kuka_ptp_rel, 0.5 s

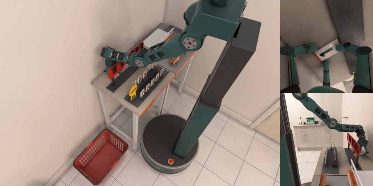R joints -2 39 45 -36 -77 -111, 569 -46 2, -17 1 -99, -44 90 8, 56, tips 0 -36 142, 32 18 142, -32 18 142. Torso joints 715. Base. Camera -11 757 1086, 24 -53 -81, -89 -45 3

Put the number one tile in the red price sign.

PTP_REL {A1 0.04, A2 1.01, A3 -2.98, A4 -0.30, A5 1.64, A6 1.19}
GRIP(41.6)
SET_thumb({thumb_x 0.0, thumb_y 4.7, thumb_z -5.3})
SET_index({index_x -8.4, index_y -4.5, index_z -6.5})
SET_middle({middle_x 7.7, middle_y -4.1, middle_z -6.4})
